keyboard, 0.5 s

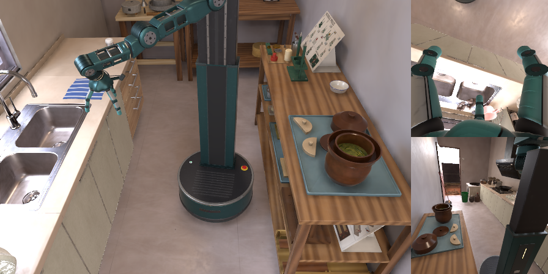R -454 810 1155, 0 100 0, -17 0 -99, 148, tips 0 -84 153, 73 42 153, -73 42 153. Base. Camera 1127, -2 66 75, 100 3 0

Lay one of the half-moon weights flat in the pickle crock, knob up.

> d1 s1 B 31 4 13.3
